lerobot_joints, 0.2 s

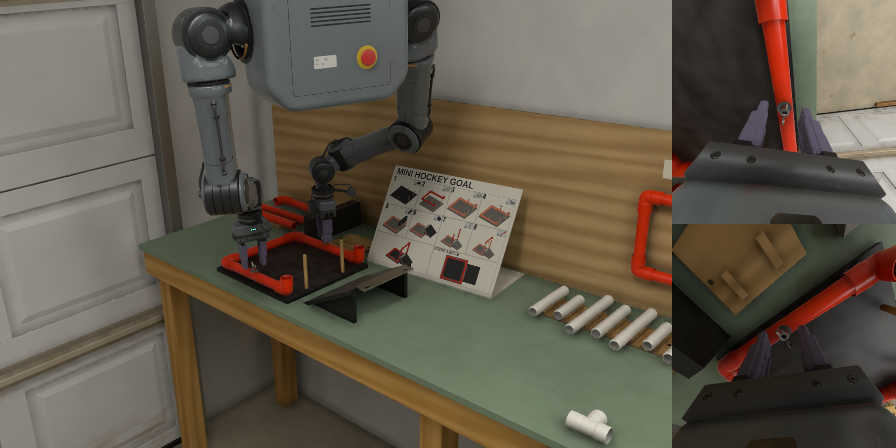R joints 19 16 -31 63 -52 -60 -7, 441 -189 69, 1 0 -100, -99 14 -1, 41. L joints -3 -1 -28 79 8 -77 20, 359 73 71, 0 0 -100, 1 100 0, 44. Torso joints 769. Base. Camera -1390 665 873, 84 -41 -36, -45 -89 -4
{"right_j1.pos": 18.5, "right_j2.pos": 16.5, "right_j3.pos": -31.1, "right_j4.pos": 62.7, "right_j5.pos": -52.2, "right_j6.pos": -60.5, "right_j7.pos": -6.7, "right_grip.pos": 43, "left_j1.pos": -2.8, "left_j2.pos": -0.5, "left_j3.pos": -28.0, "left_j4.pos": 79.1, "left_j5.pos": 7.9, "left_j6.pos": -76.5, "left_j7.pos": 19.7, "left_grip.pos": 47, "t1.pos": 768.9, "forward.pos": 0.0, "left.pos": 0.0, "turn_left.pos": 0.0}

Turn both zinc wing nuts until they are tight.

{"right_j1.pos": 22.8, "right_j2.pos": 19.0, "right_j3.pos": -39.2, "right_j4.pos": 61.1, "right_j5.pos": -56.0, "right_j6.pos": -54.9, "right_j7.pos": -21.3, "right_grip.pos": 1, "left_j1.pos": -2.8, "left_j2.pos": -0.5, "left_j3.pos": -28.0, "left_j4.pos": 79.2, "left_j5.pos": 7.9, "left_j6.pos": -76.5, "left_j7.pos": 19.7, "left_grip.pos": 4, "t1.pos": 768.9, "forward.pos": 0.0, "left.pos": 0.0, "turn_left.pos": 0.0}
